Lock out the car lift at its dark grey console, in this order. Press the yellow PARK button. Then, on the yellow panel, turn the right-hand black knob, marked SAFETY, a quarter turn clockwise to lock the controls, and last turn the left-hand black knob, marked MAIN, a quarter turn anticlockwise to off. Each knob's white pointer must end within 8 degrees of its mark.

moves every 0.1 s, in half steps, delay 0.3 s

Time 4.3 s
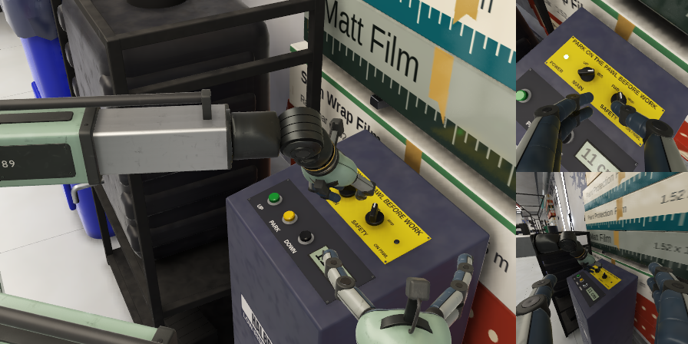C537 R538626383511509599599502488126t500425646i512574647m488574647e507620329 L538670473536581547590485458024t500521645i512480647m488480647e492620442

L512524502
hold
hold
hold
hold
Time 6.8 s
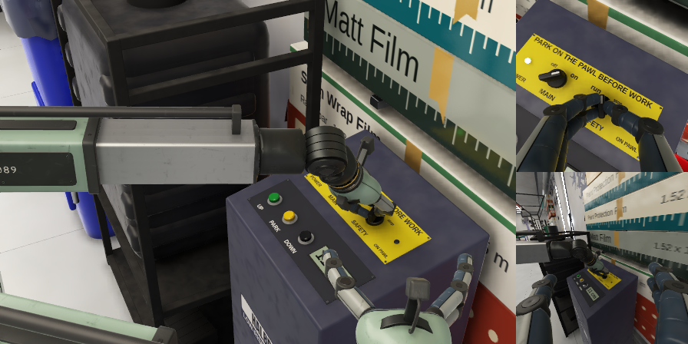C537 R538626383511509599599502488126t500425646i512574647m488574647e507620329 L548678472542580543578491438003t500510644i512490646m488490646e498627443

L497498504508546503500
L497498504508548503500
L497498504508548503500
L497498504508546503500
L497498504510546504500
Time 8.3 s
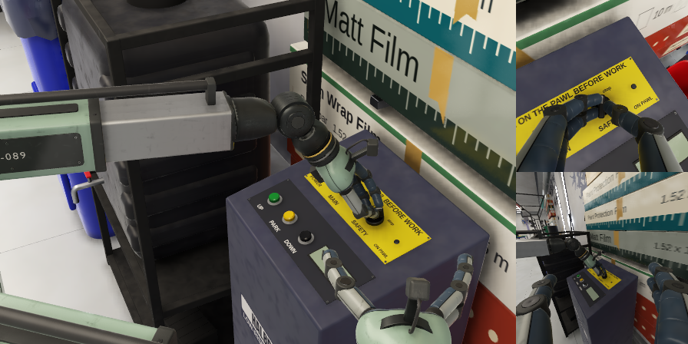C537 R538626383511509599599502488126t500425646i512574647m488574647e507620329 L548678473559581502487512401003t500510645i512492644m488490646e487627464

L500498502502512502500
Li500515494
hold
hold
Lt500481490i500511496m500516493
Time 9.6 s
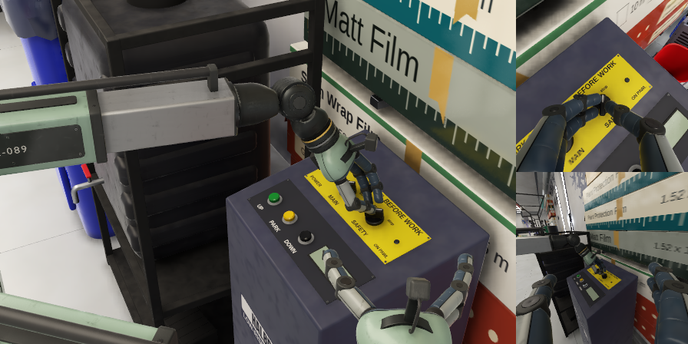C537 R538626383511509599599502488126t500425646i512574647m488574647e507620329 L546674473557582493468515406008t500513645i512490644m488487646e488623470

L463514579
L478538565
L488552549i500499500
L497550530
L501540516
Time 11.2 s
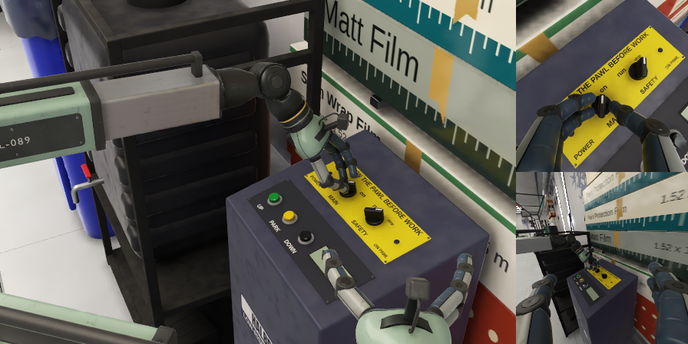C537 R538626383511509599599502488126t500425646i512574647m488574647e507620329 L537678493557582494469514406017t500517646i512484647m488483646e480626486

L500500500498488500500t500495500i500505500m500505500
L500500500496478497500t500500499i500501500m500505500
L498500500494466497500t500498499i500501499m500501500
L500500498492460497500t500488495i500508497m500507497
L499500496490456496500t500478489i500516493m500514493
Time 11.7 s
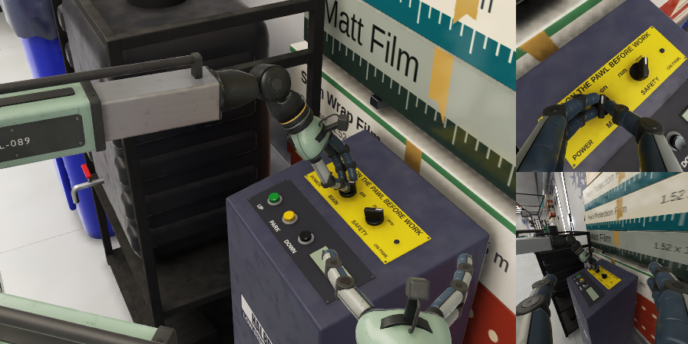C537 R538626383511509599599502488126t500425646i512574647m488574647e507620329 L538678493558582495473514405007t500512646i512489647m488488647e480627486

L500500498491454495500t500473484i500520490m500521489
L500498498491452495500t500474485
L500498498492452497500m500521489
L500498498490454496500
L500498498490454496500m500521490
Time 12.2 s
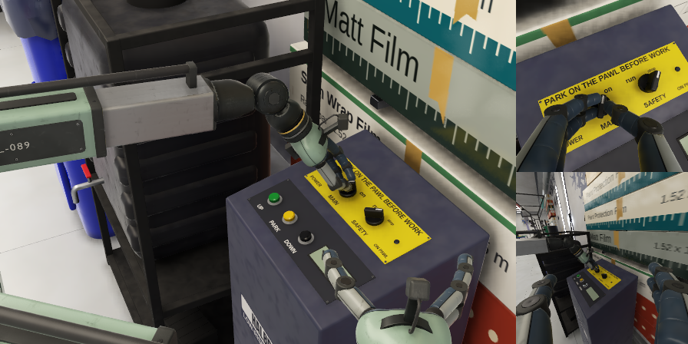C537 R538626383511509599599502488126t500425646i512574647m488574647e507620329 L538679493560580508502508400004t500510645i512491646m488488646e478628479

L500498498491454495500
L500498498491452495500
L500498498491452495500
L500498498490452496500
L500498498490454496500
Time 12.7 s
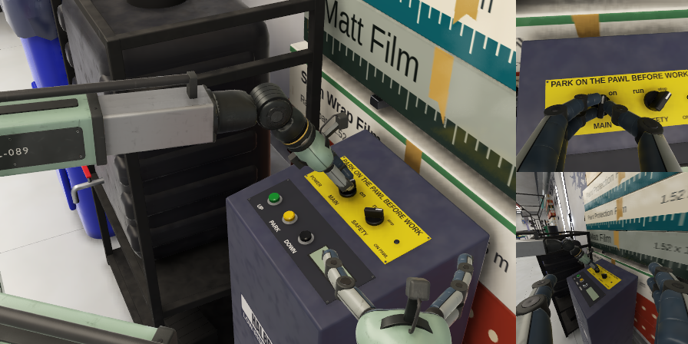C537 R538626383511509599599502488126t500425646i512574647m488574647e507620329 L538679492557579523536502407004t500510645i512491646m488488646e479628471

L500498498490454496500
L500498498490454496500
L500498498491452495500
L500498498491452495500
L502498498493454495500
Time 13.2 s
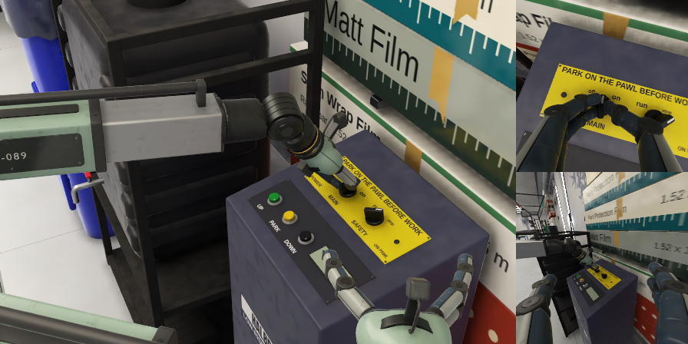C537 R538626383511509599599502488126t500425646i512574647m488574647e507620329 L538679492549580536565495424004t500510645i512491646m488488646e483628464

L502498498490454496500
L502498498490454496500
L502498500492458497500
L500498500494466497500
L500498500496478497500
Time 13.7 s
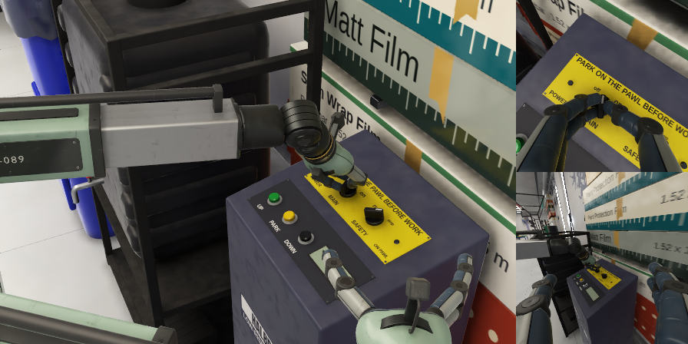C537 R538626383511509599599502488126t500425646i512574647m488574647e507620329 L538678492537581546587488451004t500510645i512491646m488488646e490627459

hold
hold
hold
hold
Lt500487494i500510496m500511495
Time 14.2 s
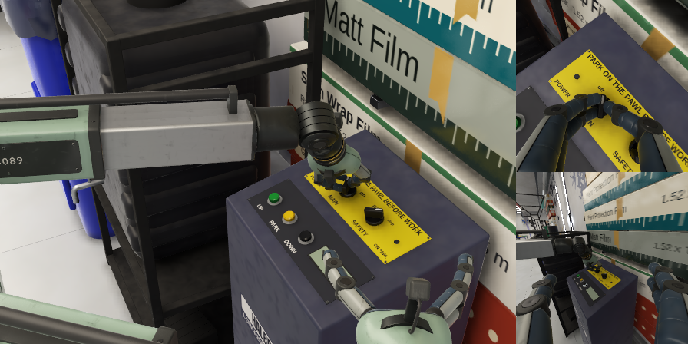C537 R538626383511509599599502488126t500425646i512574647m488574647e507620329 L538678492529582550594485469004t500510645i512491646m488489646e496627457

L498494500t500501500i500501500m500501500
L494482497t500502500i500498500m500498500
L493466495t500504500i500496500m500496500
L487442490t500510500i500489500m500489500
L482422483t500522500i500477501m500478500
L476402474t500531500i500473501m500469500
L471390467t500537500i500465501m500465500
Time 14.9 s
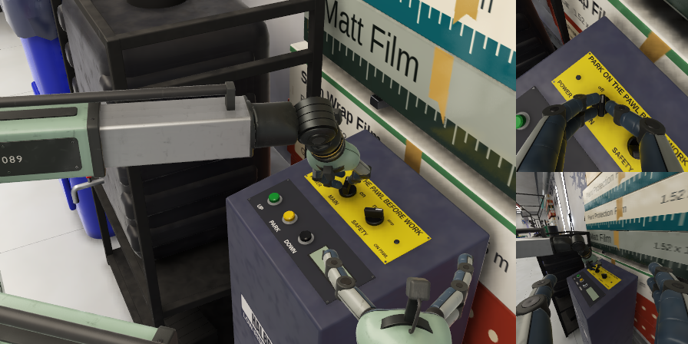C537 R538626383511509599599502488126t500425646i512574647m488574647e507620329 L537675491529582550594485469009t500514645i512489646m488486646e495625457

L469384465t500539500i500458500m500460500
L469386465t500531500i500463499
L472402469t500518500
L479424477t500508500m500491499
L488452486t500505499
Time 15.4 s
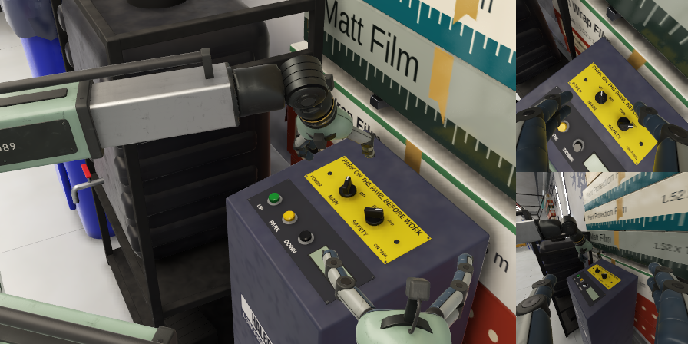C537 R538626383511509599599502488126t500425646i512574647m488574647e507620329 L532654485529582550594485469102t500560647i512443649m488440648e490609452

hold
Lt500502499
hold
hold
hold
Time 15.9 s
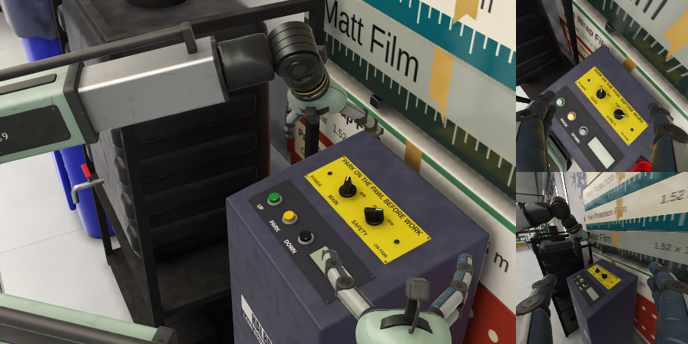C537 R538626383511509599599502488126t500425646i512574647m488574647e507620329 L529642481529582550594485469126t500575646i512426647m488426647e487596448

hold
hold
hold
hold
hold
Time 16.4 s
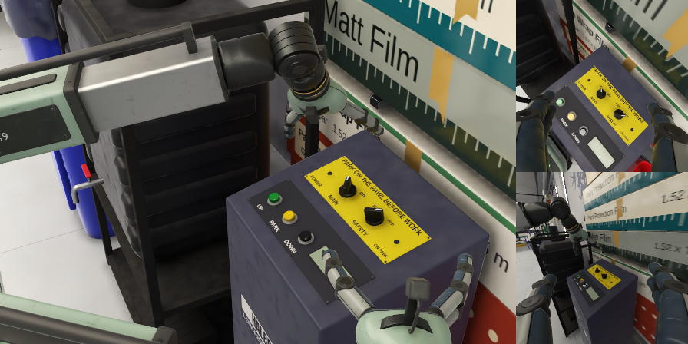C537 R538626383511509599599502488126t500425646i512574647m488574647e507620329 L529642481529582550594485469126t500575645i512426647m488426647e487596448

hold
hold
hold
hold
hold
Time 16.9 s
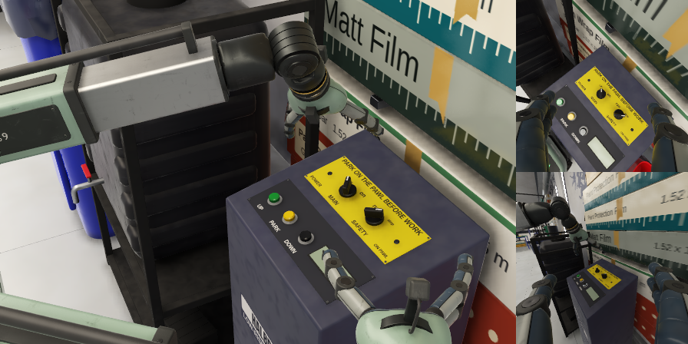C537 R538626383511509599599502488126t500425646i512574647m488574647e507620329 L529642481529582550594485469126t500575645i512426647m488426647e487596448

done
